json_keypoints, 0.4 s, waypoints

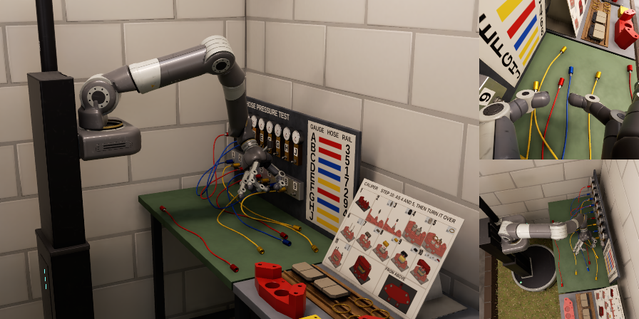R 621 -132 151, 8 -70 -71, -98 -20 9, 28, tips 0 -27 158, 30 125 157, 0 25 160, -30 124 157. Base. Camera -509 -1946 830, 47 85 -26, 88 -48 -1
{"arm": {"points": [610.8, -48.4, 236.3, 644.3, -127.6, 149.2, 597.2, -137.4, 153.3], "thumb": [0.0, -27.0, 158.1], "index": [30.3, 124.5, 157.0], "middle": [0.0, 24.6, 160.3], "ring": [-30.3, 124.3, 157.2]}, "base": [0.0, 0.0, 0.000]}

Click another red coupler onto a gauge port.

{"arm": {"points": [628.4, -95.1, 162.4, 639.8, -180.8, 75.6, 591.3, -178.5, 80.7], "thumb": [0.0, -26.9, 158.3], "index": [30.3, 124.8, 157.0], "middle": [0.0, 24.7, 160.2], "ring": [-30.3, 123.8, 157.8]}, "base": [0.2, 0.0, 0.000]}
